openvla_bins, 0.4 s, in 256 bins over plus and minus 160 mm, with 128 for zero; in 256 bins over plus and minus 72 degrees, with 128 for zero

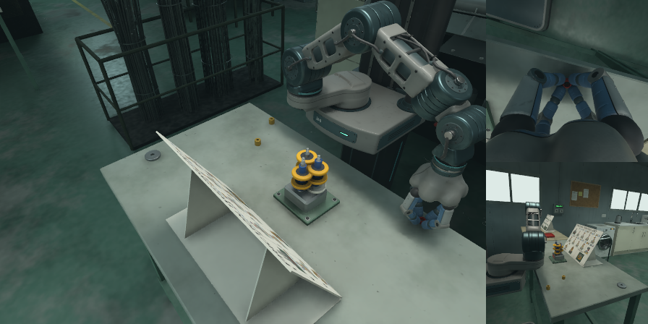R 432 133 774, 7 76 65, 12 64 -76, 15, tips 0 -17 157, 17 0 156, 0 16 157, -17 0 156. Base. Camera 1503, -6 -76 -65

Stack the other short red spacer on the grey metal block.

116 102 117 128 128 128 0 128 128 128 128 128 128 128 128 128 128 128 128 128 128 128
